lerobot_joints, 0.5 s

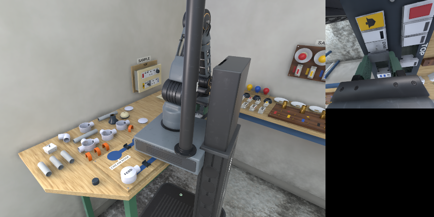R joints 98 17 145 0 18 3, 21 -265 84, 0 0 -100, 98 -18 0, 45. Torso joints 577. Base. Camera -278 732 626, 44 -77 -46, -87 -50 0
{"j1.pos": 98.3, "j2.pos": 17.0, "j3.pos": 144.5, "j4.pos": -0.3, "j5.pos": 18.2, "j6.pos": 2.5, "grip.pos": 48, "t1.pos": 577.1, "forward.pos": 0.0, "left.pos": 0.0, "turn_left.pos": 0.0}

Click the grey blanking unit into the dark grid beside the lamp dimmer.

{"j1.pos": 98.1, "j2.pos": 21.1, "j3.pos": 144.1, "j4.pos": -0.3, "j5.pos": 14.6, "j6.pos": 2.7, "grip.pos": 34, "t1.pos": 577.0, "forward.pos": -0.1, "left.pos": 0.0, "turn_left.pos": 0.0}
